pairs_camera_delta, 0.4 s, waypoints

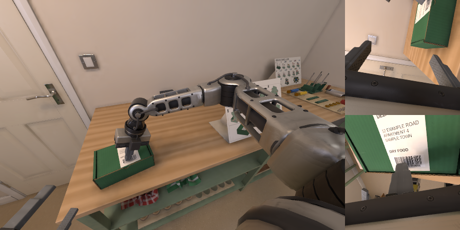R -171 161 443, -33 86 40, 82 6 57, 0. L -277 220 284, 4 -52 85, 0 85 52, 110. Base. Head -29 35. Camera 485, 0 -81 -58

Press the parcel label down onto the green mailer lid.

R: position x=+11 y=-61 z=-37 rotation rx=+0.1 ry=+0.0 rz=+0.0 grip=+42 | L: position x=+0 y=+0 z=+0 rotation rx=+0.1 ry=+0.1 rz=+0.0 | base forward=+0 left=+0 turn_left=+0.0
